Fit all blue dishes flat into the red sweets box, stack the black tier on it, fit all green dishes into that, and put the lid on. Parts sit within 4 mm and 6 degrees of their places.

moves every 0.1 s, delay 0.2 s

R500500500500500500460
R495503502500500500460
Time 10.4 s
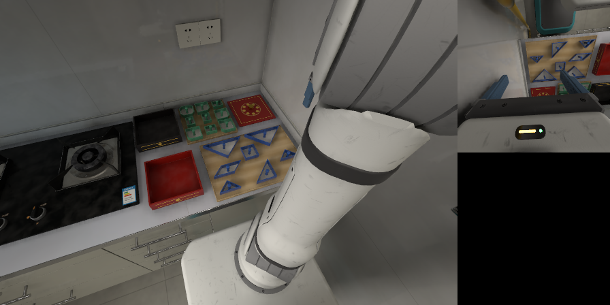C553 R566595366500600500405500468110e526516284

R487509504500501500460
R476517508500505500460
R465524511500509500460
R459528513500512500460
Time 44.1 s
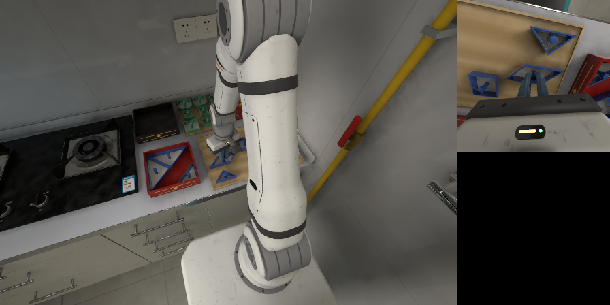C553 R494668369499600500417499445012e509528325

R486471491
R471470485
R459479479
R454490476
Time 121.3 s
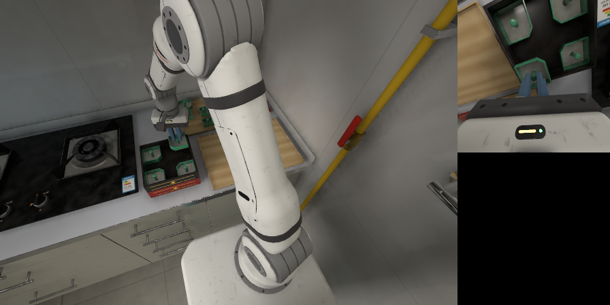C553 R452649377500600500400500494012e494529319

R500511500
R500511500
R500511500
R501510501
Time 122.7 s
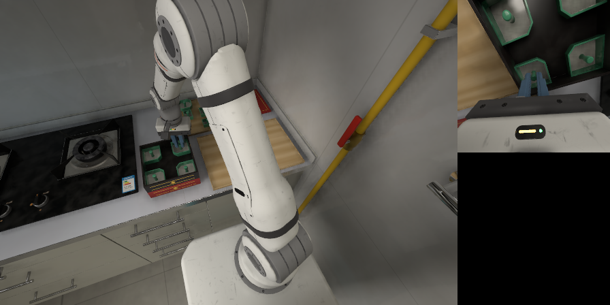C553 R452659378500600500400500494012e490533324

hold
R500499500
R500494501
R500484501
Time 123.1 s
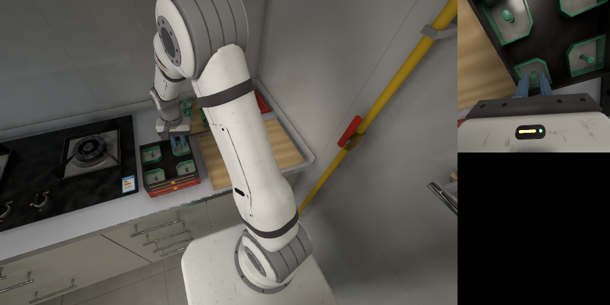C553 R452659378500600500400500494021e490533324

R500480513500502500500
R500483533500504500500
R500490549500505500500
R500496555500506500500
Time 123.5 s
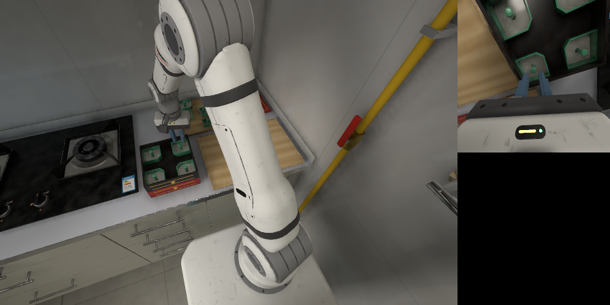C553 R452653382500600500400500496021e492532324

R500498555500508500508
R499499555500508500500
R499500555501507500500
R500500555501507500500
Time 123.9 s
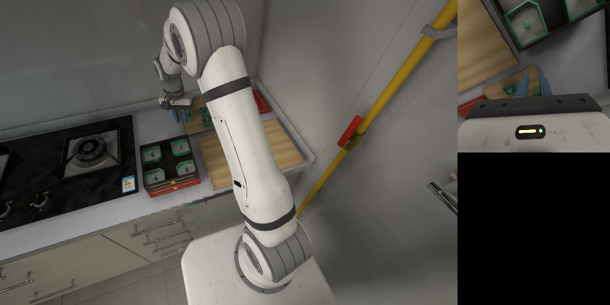C553 R452651402500600500400500504021e491539335

R500503553501507500500
R499509549501507500500
R499514537500505500500
R500515520
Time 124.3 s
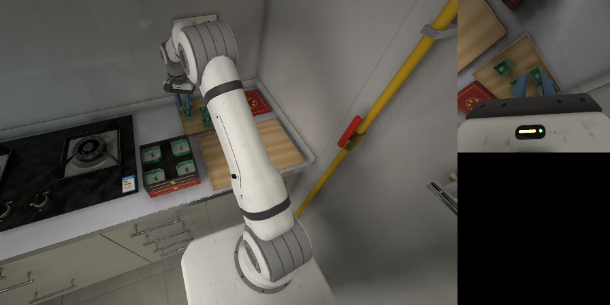C553 R452652428500600500401500516029e489553349

R500512508501501500500
R500507502
R500504500
hold
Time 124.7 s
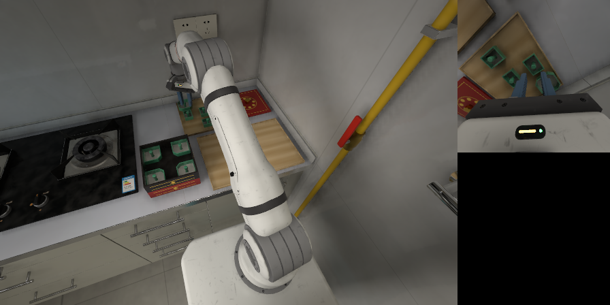C553 R452658436500600500402500520029e487563357

hold
R500500500
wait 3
R500506497
R499513495
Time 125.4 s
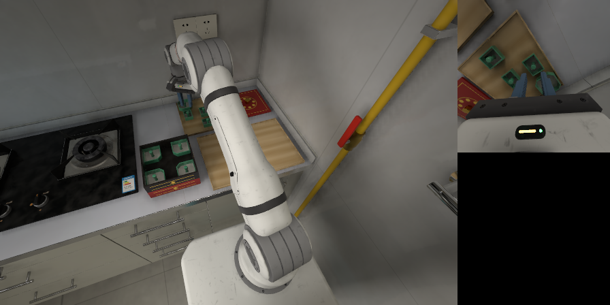C553 R452658436500600500402500520029e487564357

R499520495
R499521496
R500517498
R500510500
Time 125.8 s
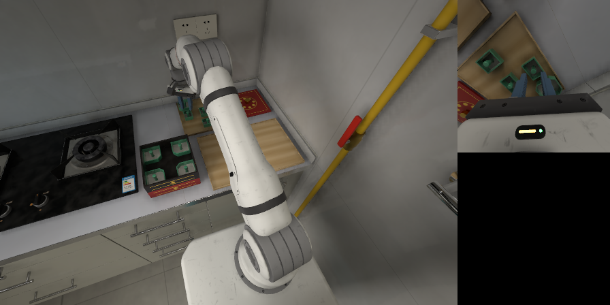C553 R451662435500600500402500520029e487565357

R500504500
hold
R500499499500500500479
hold
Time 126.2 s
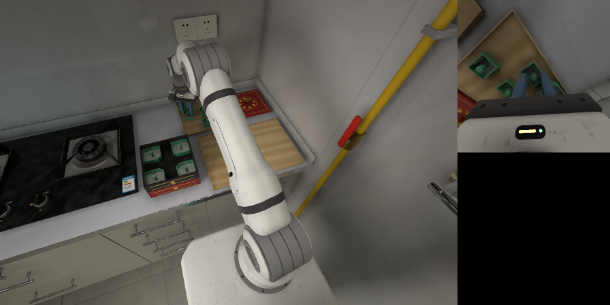C553 R451669434500600500402500520029e486567358

R500500500
hold
hold
hold
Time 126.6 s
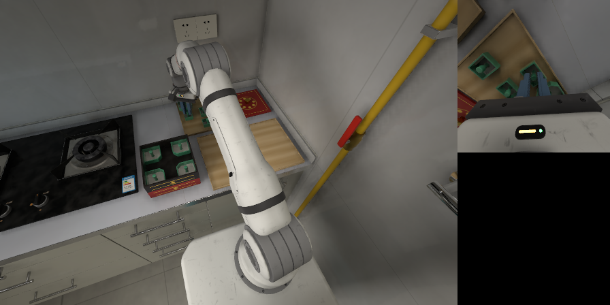C553 R451669434500600500402500520013e486567358

R500498500500500500495
R500490500
R500478499
R499463494
R498453487
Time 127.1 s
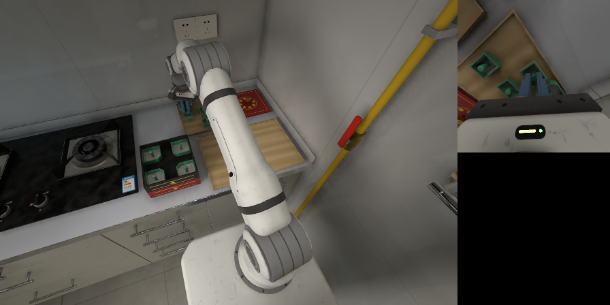C553 R451666434500600500402500520011e486566358

R495457473
R492468461
R490482453
R490492448
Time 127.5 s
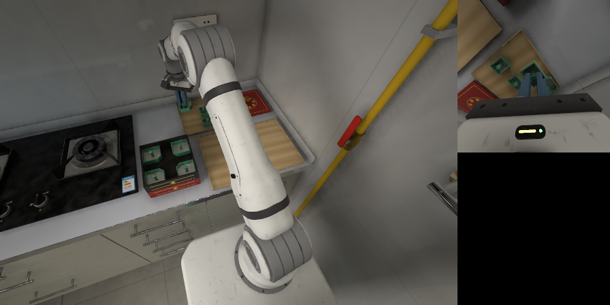C553 R450649426500600501402500520011e488555350

R490498446499499500500
R489499446
R488500447
R489500447
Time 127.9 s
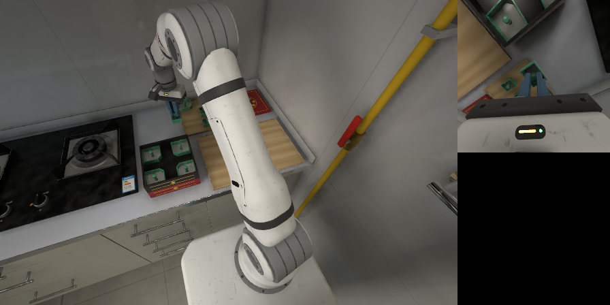C553 R446645407500600501402500519011e488541336

R490500449
R491501454
R493502467
R496504480
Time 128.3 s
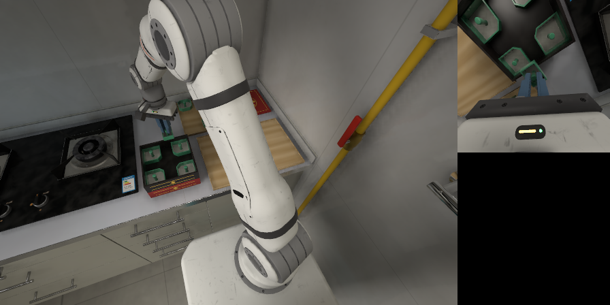C553 R440646382500600500402500519011e488533323

R498504491
R499503497
R500502500
R500501500
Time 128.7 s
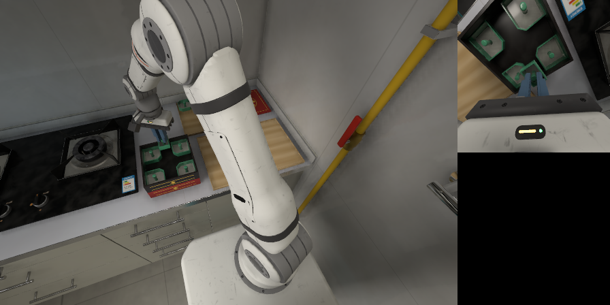C553 R439647374500600500402500519011e488531318

hold
R500500500
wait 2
R500501500500501500500
R500503500
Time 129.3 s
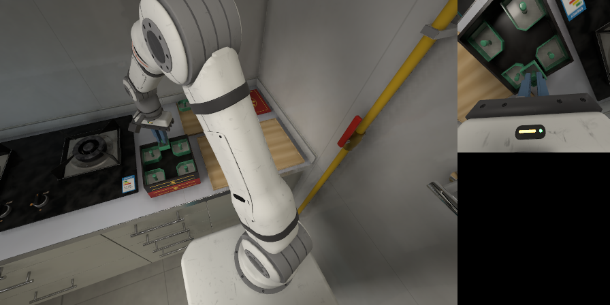C553 R439648374500600500402500519011e488531319

R501507500
R501509500
R500510500
R499511500
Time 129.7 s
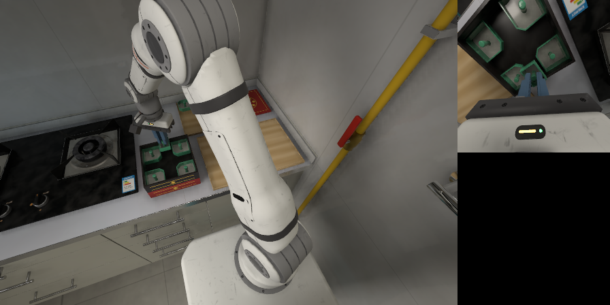C553 R439650374500600500402500520011e487532319

R500511500
R500511500
R500510501
R500509501
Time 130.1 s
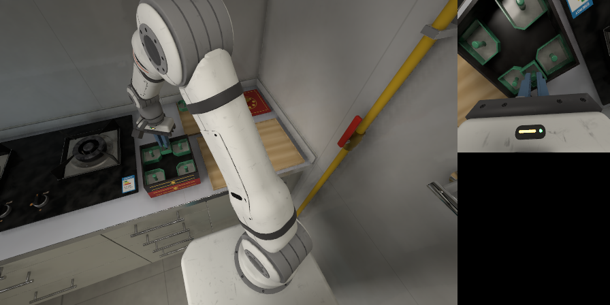C553 R439654374500600500402500520011e485533321

R500507501
R500505500
hold
R500501500
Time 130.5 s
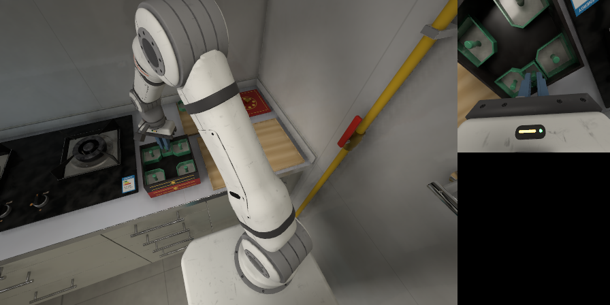C553 R439658375500600500402500520011e484535323

hold
hold
R500500500
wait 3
R500500500500500500510
R500500500500500500509
hold
hold
R500496500
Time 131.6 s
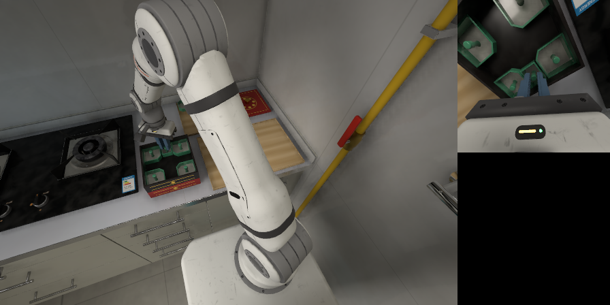C553 R439658375500600500402500520019e484535323

R501486502
R507480509
R520483525500497501500
R530490540500494500500
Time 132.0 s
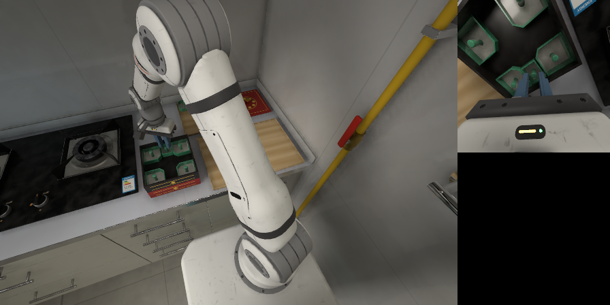C553 R439655375500600500402500520020e485534323

R534496546500493500500
R534499546500493500508
R534500545500493500500
R534500546501492500500
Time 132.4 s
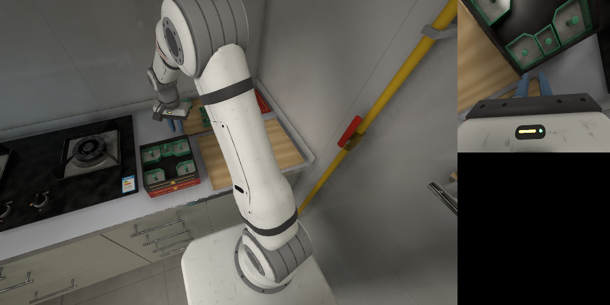C553 R452651392499600500401499512020e491535328

R534500546501492499500
R534502545501493499500
R532507542500494500500
R526512534500495500500
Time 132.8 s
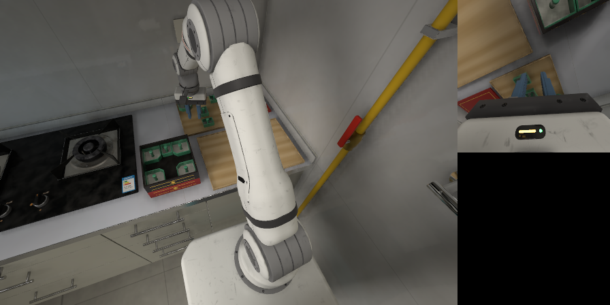C553 R466651411500600500400500500028e496540338

R515515521501497500500
R506514509
R501509502
R500504500
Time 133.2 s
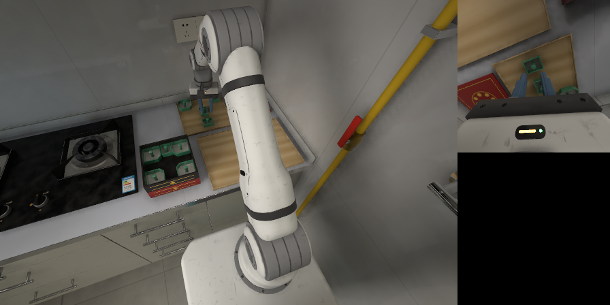C553 R475657424499600500400499494028e500547348

R500502500
hold
hold
hold
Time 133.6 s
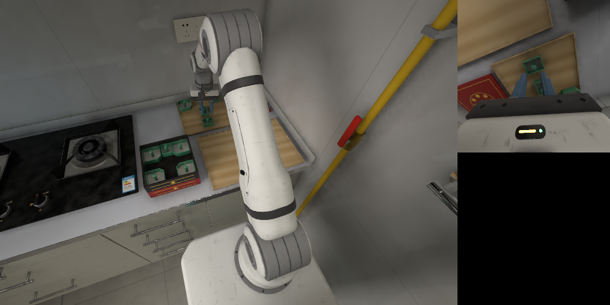C553 R476659424499600500400499494028e500548349

R500506497500499500500
R500513494
R500519494
R499521496
R500517498
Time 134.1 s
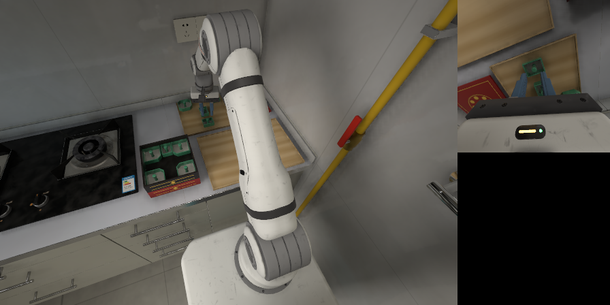C553 R476661423499600500400499494028e500549349

R500509500
R500503500
R500501500
R500500500500500499479
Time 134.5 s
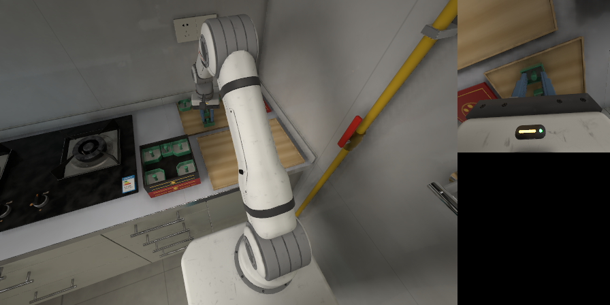C553 R476668422499600500400499494028e499551351

hold
hold
R500500500
hold
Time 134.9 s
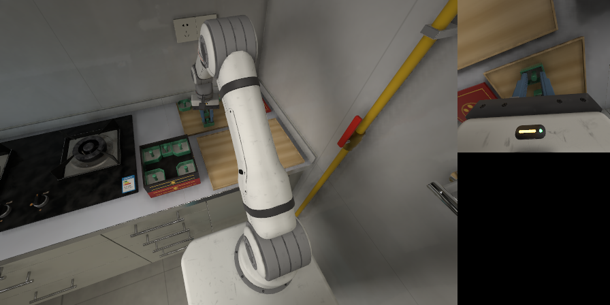C553 R476669422500600500400500494021e498551352

hold
R500498500
R500490500500500501495
R500479499
R498465495500500500500
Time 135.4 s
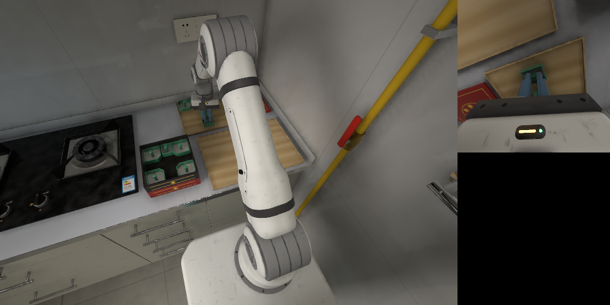C553 R476668422500600500400500494011e498551352

R494455490
R486457479
R480466470
R474480462
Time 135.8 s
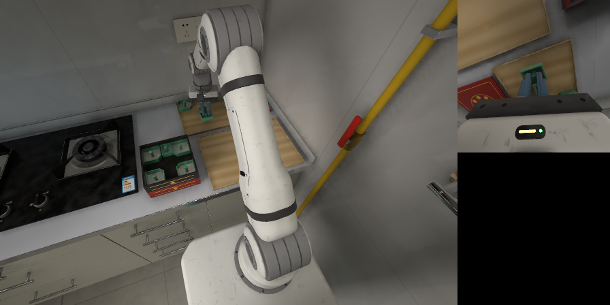C553 R474655420500600501400500493011e500545345

R472491458
R471498456
R470500456
R470500456
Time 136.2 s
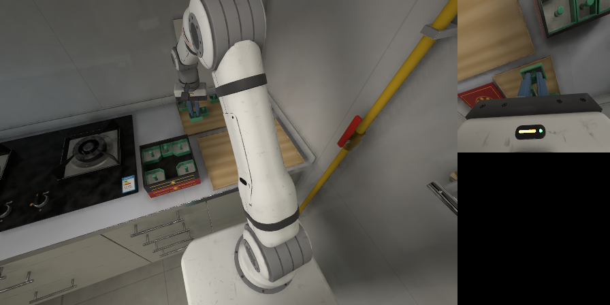C553 R466645407500600501400500494011e497536333

R470500457
R471500457
R471499456
R470499456
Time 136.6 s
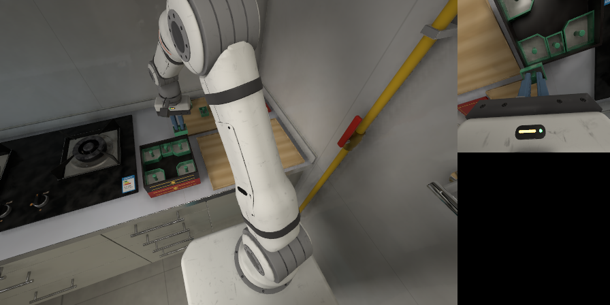C553 R451645386500600501400500494011e493531323

R470499457
R472501459499499500500
R475501463
R482502473
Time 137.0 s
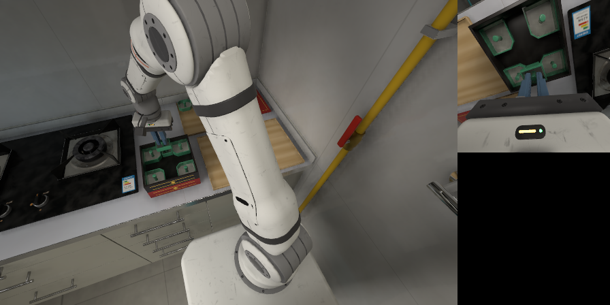C553 R440645370500600501400500494011e489529314

R489503484
R495504493
R498504498
hold
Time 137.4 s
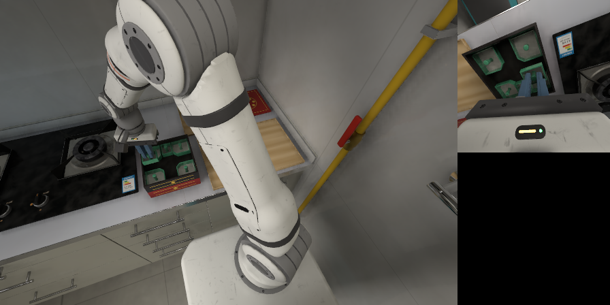C553 R430646356500600500400500493011e486528309

R501501500
hold
R500500500
hold
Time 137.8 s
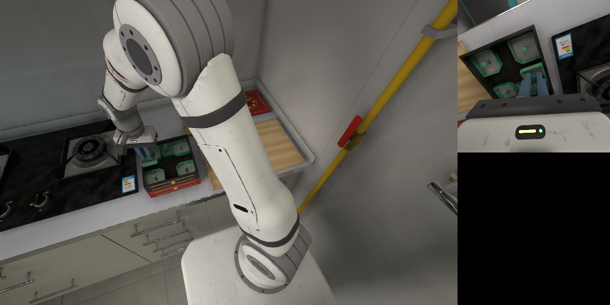C553 R430647355500600500400500493011e485528310

hold
R500501500500501500500
R499503501
R499507501
R500509500
R500511500
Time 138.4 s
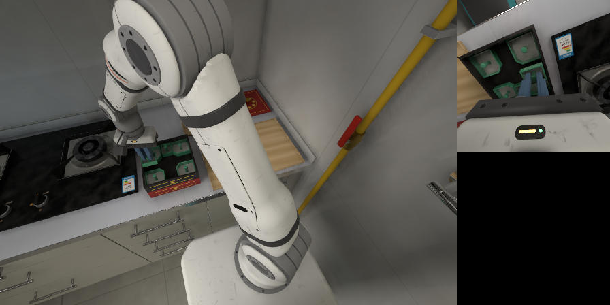C553 R429648355500600500400500494011e485529310

R500511500
R500511500
R500511500
R499510499
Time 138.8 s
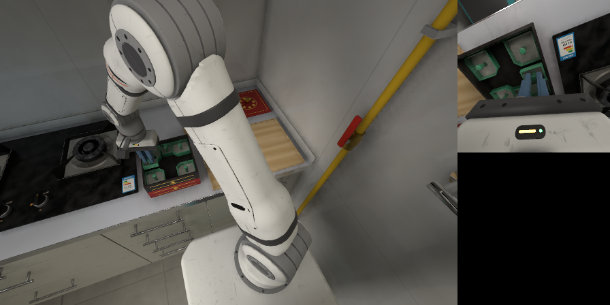C553 R429653355500600500400500494011e483530312

R499509499
R499507500
R500505500
hold
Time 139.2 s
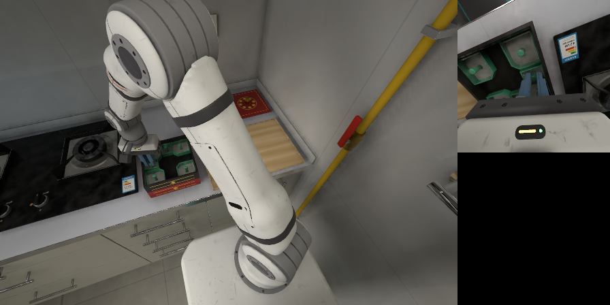C553 R429657355500600500400500494011e481532313

hold
R500500500
hold
R500500500500501501510
R500500500500500501509
